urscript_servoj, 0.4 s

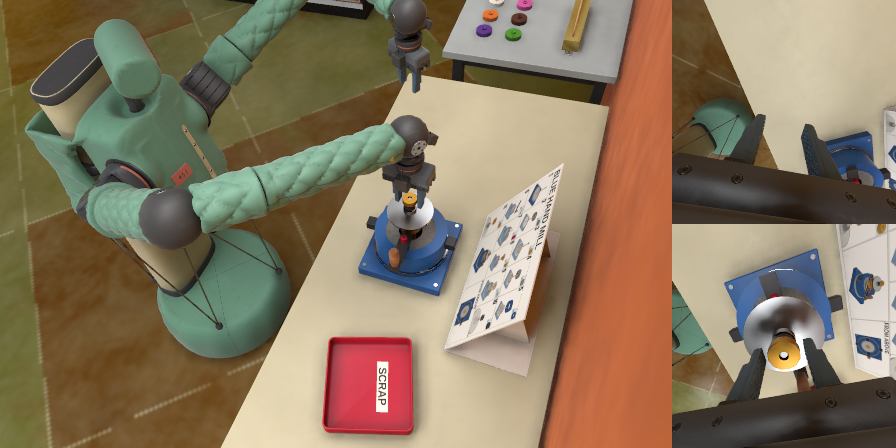R joints 128 18 -120 84 127 -80 147, 827 2 229, 0 0 -100, 100 -7 0, 46. L joints 134 56 -115 104 115 -96 105, 706 348 270, 0 0 -100, 87 -50 0, 44. Torso joints 445. Base. Camera 1124 -789 1288, -33 50 -80, 91 40 -12
servoj([2.2360, 0.3160, -2.0899, 1.4684, 2.2248, -1.3997, 2.5708]) # right
rq_move(148) # right
servoj([2.3366, 0.9703, -2.0046, 1.8224, 2.0125, -1.6816, 1.8334]) # left
rq_move(152) # left
set_torso([0.445])
set_base([0.000, 0.000, 0.0000])

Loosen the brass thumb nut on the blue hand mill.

servoj([2.2353, 0.3140, -2.0887, 1.4666, 2.2253, -1.4026, 2.5688]) # right
rq_move(204) # right
servoj([2.3370, 0.9714, -2.0045, 1.8229, 2.0124, -1.6817, 1.8331]) # left
set_base([0.000, 0.000, 0.0001])
